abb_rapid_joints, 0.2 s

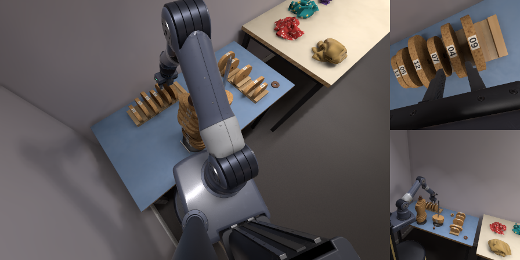R joints -6 58 78 19 28 -25, 626 95 174, 28 18 -94, 28 -95 -10, 39. Torso joints 573. Base. Camera -1 134 876, 40 -14 -91, -33 -94 0
MoveAbsJ [-6.2,57.8,78.0,18.8,27.8,-24.7], vmax, fine, tool0;
g_MoveTo 38.9;
Set_torso [572.8];
Set_base [0.0,0.0,0.0];

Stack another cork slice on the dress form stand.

MoveAbsJ [-8.5,61.7,76.1,11.7,23.6,-20.8], vmax, fine, tool0;
